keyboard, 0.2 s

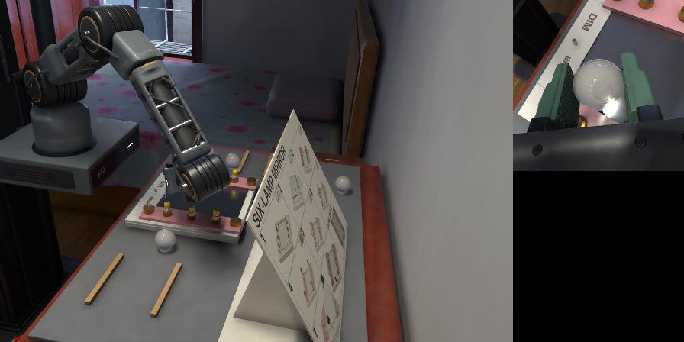R -140 494 866, -37 49 79, 91 1 42, 39. Base. Camera 599, 3 47 88, 100 -6 0

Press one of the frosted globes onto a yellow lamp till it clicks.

> a8 s9 e23 x9
